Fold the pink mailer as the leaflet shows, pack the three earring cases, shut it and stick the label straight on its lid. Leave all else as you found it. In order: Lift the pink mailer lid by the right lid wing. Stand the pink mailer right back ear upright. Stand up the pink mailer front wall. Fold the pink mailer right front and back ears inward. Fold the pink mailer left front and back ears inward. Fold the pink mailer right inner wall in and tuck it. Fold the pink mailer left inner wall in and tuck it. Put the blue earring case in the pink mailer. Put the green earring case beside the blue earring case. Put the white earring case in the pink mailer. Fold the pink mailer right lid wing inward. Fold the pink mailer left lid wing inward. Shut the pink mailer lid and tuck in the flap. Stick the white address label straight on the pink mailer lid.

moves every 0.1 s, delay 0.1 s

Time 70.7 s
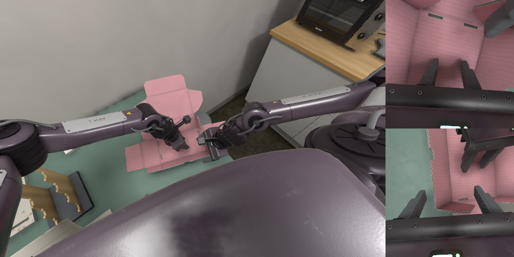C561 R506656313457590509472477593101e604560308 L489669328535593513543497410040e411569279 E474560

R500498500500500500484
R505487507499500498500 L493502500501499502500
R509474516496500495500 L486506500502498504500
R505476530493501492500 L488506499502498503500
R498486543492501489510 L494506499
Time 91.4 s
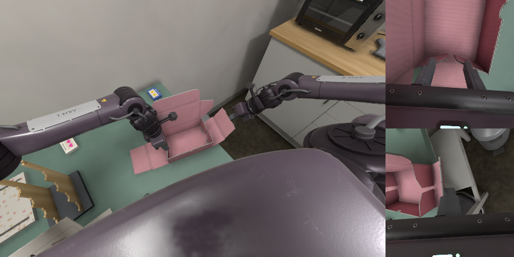C561 R534650349450586509583545532000e613550297 L467657323516599507537500407050e401566275 E474560

R457481484498497491500
R458486485498498492500e482511531
R474492490499499495500
R491497497
L495511498499499501500
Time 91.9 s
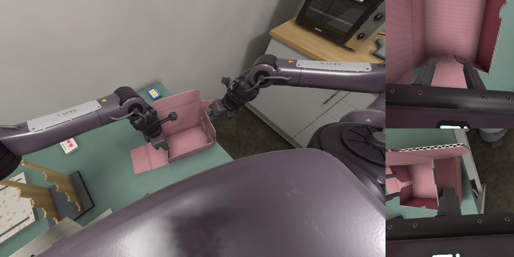C561 R517642342461592505587535534000e607554307 L468657323516598506537500407050e402566275 E474560

hold
hold
hold
R497500499
R496501499
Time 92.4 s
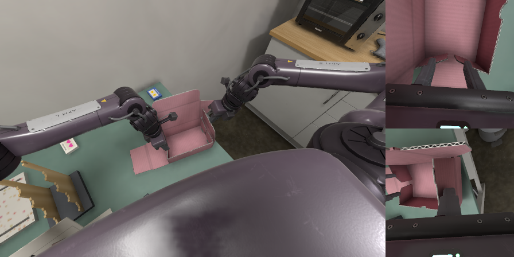C561 R517642342461592505587535534000e606554307 L467657323516598507537501407050e401566275 E474560

hold
hold
hold
R490505500503501496515
R481510500507502493535
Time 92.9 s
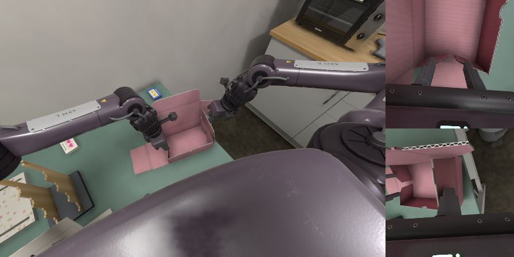C561 R516643342462592506588534534000e605555309 L467657323516599507537501407050e401566275 E474560

R479512500509502493500
R483512501510502494540
R489513504511502494540
R494515506511502494532 L496511498
R498516508512501495500
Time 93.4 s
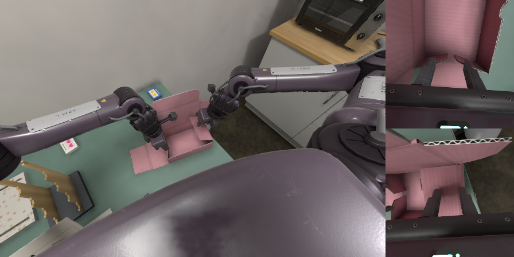C561 R508650343474594524592516536048e595561318 L467657323516599507537501407050e401566275 E474560

R500517510512501495500
R500519510512501495496
R498519509512500495486
R497518507510500498500
R496518507507501501476e496506502
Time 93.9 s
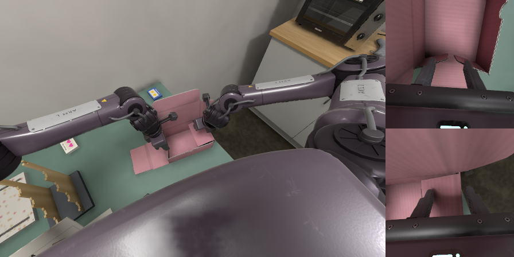C561 R507659348482588544593501537058e591567321 L468657323516598507537501407050e401566275 E474560

R499517507505501501500
R501515506503500501482
R503511505
R503508503500500500493
R504510504500500499500
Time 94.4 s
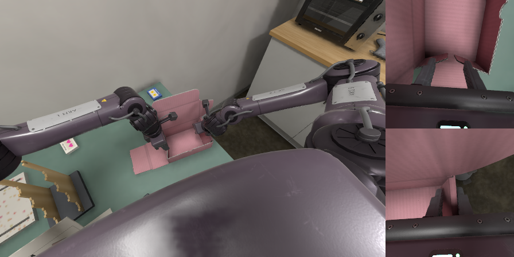C561 R507665351480585550593501536023e591568321 L467657324516599507537501407050e401566275 E474560

R503511503500500499490
R503512503500501498490
R503512503500501497490
R502512503500500497490
R502512503500500497490
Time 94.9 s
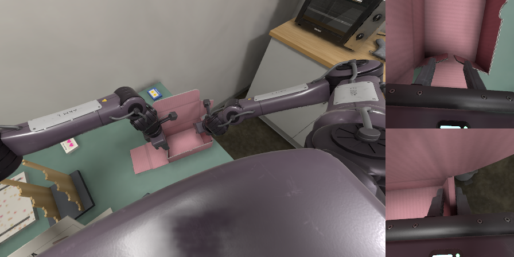C561 R508665351479584550593502536019e592568321 L467657324516598507537501407050e402566276 E474560

hold
hold
hold
hold
hold
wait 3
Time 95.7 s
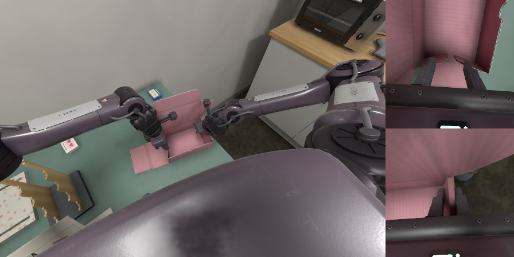C561 R508665351479584550593502536019e592568321 L467657324516598507537501407050e402566276 E474560

R499501501500500500500
hold
R498502501500500498492
R497502500500500498492
R499500500500500500492
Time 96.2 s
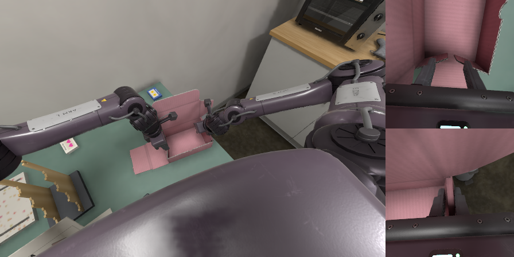C561 R508665351479584549593503536016e592568319 L467657323516599507537500407050e401566275 E474560

R499500500500500500492
R498500499
R497500499500500500494
R496500498500500501495
R499500499500500500500
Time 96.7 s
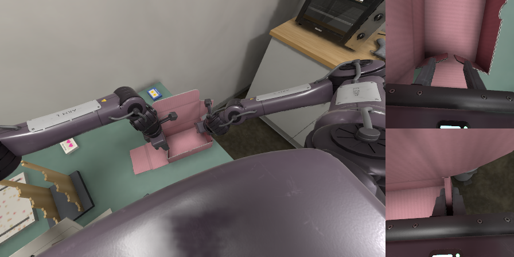C561 R509665351479584550593502536009e593567319 L467657323516599507537500407050e401566275 E474560

hold
hold
hold
R499500499500500501511
hold
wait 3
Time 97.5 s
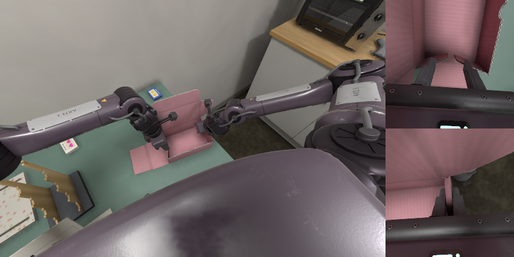C561 R509665351479584550593501536020e593567319 L468657323516599507537500407050e402566275 E474560

hold
hold
R499503500500500499500
R498507501499500498480
R498507501499500498500
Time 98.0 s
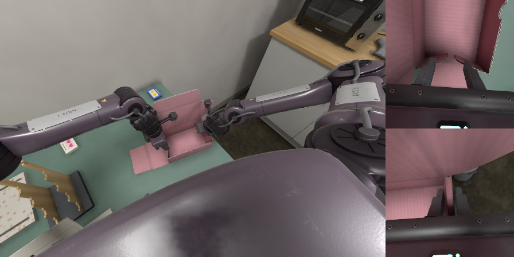C561 R509666351480585549593501536020e592568319 L467657323516599507537501407050e401566275 E474560

hold
hold
hold
hold
hold
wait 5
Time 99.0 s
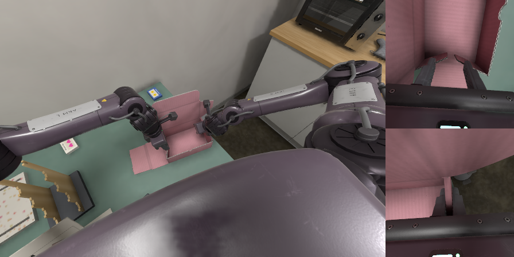C561 R509667351480585549593500537008e592568320 L467657323516599507537501407051e402566275 E474560

R499501500500500500508
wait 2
R499502500
R499506500
R499510500
R499512500
R500514499
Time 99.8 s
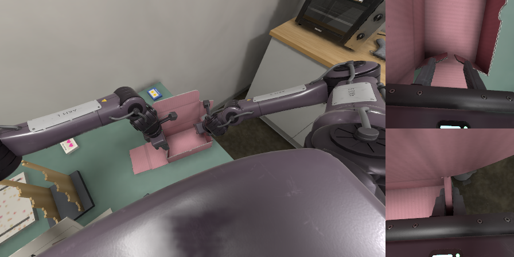C561 R508668352480585550593500537010e591569320 L467657324516599507537501407051e402566275 E474560

R500514499
R500513499500501499508
hold
hold
hold
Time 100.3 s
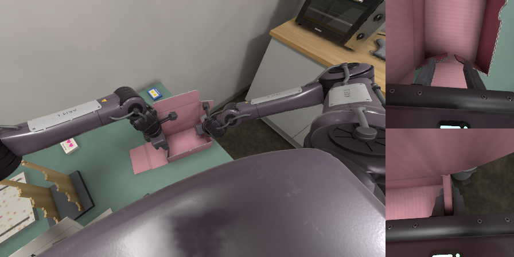C561 R509670352481585550593500536009e590570321 L467657324516599507537501407050e402566275 E474560

hold
hold
hold
R500507499500500500490 L496490497
L494473496498498501488
L487478494498488501500
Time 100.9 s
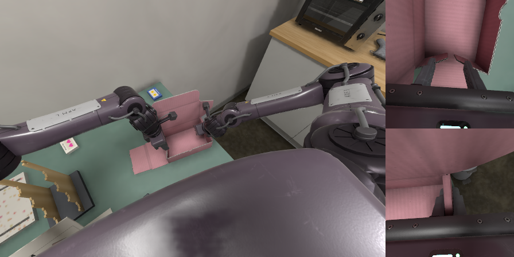C561 R509671351481585549593500537010e591570320 L467653323515599506538500407051e401563274 E474560

L477495490497478501474
L471505489497473501500
L470506489497473502469
L470506489497473502500e486501486
L471507488497473502486e487498487
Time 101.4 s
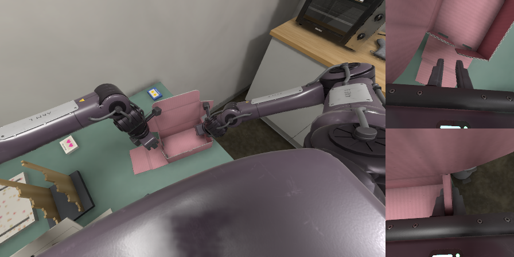C561 R509671351481585549593500537009e591570320 L453652318510599506574497432012e392565266 E474560

L471509488497473502500e487500486
L471512488497473501500e488503485
L470516487497473501500
L470520487497473502500
L470523486497473502500
